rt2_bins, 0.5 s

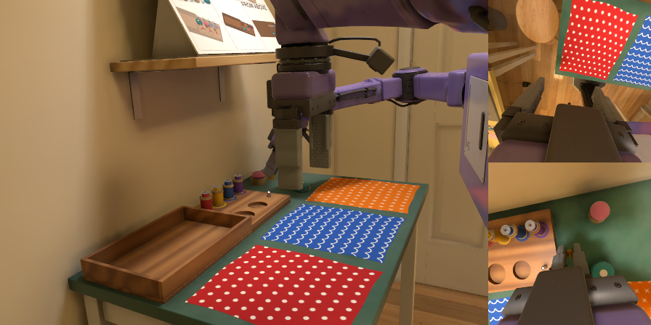R 573 -290 72, 49 -8 -87, -16 -99 0, 17. L 360 250 232, 0 0 -100, -16 -99 0, 94. Base. Camera 252 758 373, 34 -91 -24, -94 -34 -5

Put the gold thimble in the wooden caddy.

0 120 169 127 128 128 128 216 128 128 128 128 128 128 0 128 128 128
